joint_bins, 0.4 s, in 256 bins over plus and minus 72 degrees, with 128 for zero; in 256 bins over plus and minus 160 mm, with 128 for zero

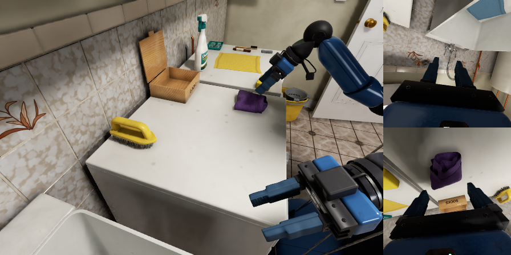R joints 10 -8 137 2 -97 3, 453 -271 953, 53 -5 -84, 19 98 5, 94. L joints 1 -16 138 -20 -58 20, 496 286 1022, 87 30 -39, -34 94 -3, 40. Torso joints 668. Base. Camera 575 443 1308, 16 -75 -65, -98 -21 0

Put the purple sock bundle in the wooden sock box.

123 126 129 123 130 125 255 128 128 128 128 128 128 110 128 128 128 128
